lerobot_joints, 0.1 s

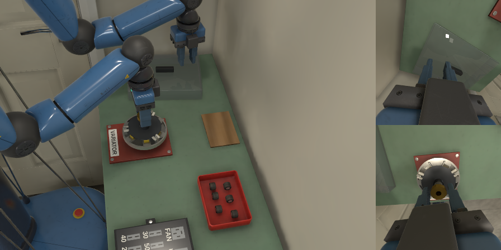R joints -48 21 88 0 -109 22, 399 142 110, 0 0 -100, 44 -90 0, 43. L joints 25 15 97 0 -112 -85, 479 399 110, 0 0 -100, -86 -50 0, 28. Torso joints 777. Base. Camera 603 -538 908, -7 64 -76, 99 16 3
{"right_j1.pos": -48.3, "right_j2.pos": 21.3, "right_j3.pos": 87.6, "right_j4.pos": 0.0, "right_j5.pos": -108.6, "right_j6.pos": 22.2, "right_grip.pos": 46, "left_j1.pos": 24.7, "left_j2.pos": 15.1, "left_j3.pos": 96.7, "left_j4.pos": 0.0, "left_j5.pos": -111.8, "left_j6.pos": -84.5, "left_grip.pos": 30, "t1.pos": 776.9, "forward.pos": 0.0, "left.pos": 0.0, "turn_left.pos": 0.0}

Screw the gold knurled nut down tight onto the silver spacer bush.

{"right_j1.pos": -48.2, "right_j2.pos": 21.3, "right_j3.pos": 87.5, "right_j4.pos": 0.1, "right_j5.pos": -108.6, "right_j6.pos": -4.7, "right_grip.pos": 46, "left_j1.pos": 24.7, "left_j2.pos": 15.1, "left_j3.pos": 96.7, "left_j4.pos": 0.0, "left_j5.pos": -111.8, "left_j6.pos": -84.5, "left_grip.pos": 30, "t1.pos": 776.9, "forward.pos": 0.0, "left.pos": -0.1, "turn_left.pos": 0.0}
